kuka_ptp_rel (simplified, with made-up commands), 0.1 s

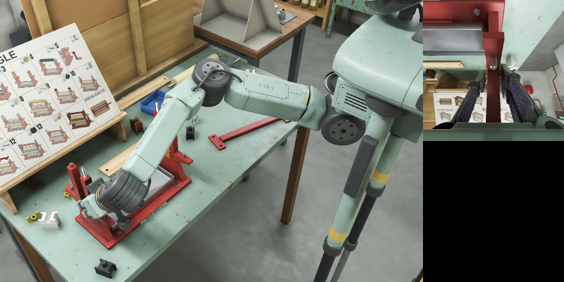R joints -31 106 -103 80 -113 95 -70, 593 562 125, 69 0 -73, 0 100 0, 27. Torso joints 619. Base. Camera -60 851 928, 49 -56 -67, -75 -66 0

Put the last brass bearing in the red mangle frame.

PTP_REL {A1 -0.03, A2 -0.19, A3 -0.15, A4 -0.09, A5 -0.12, A6 -0.16, A7 0.05}
GRIP(23.6)
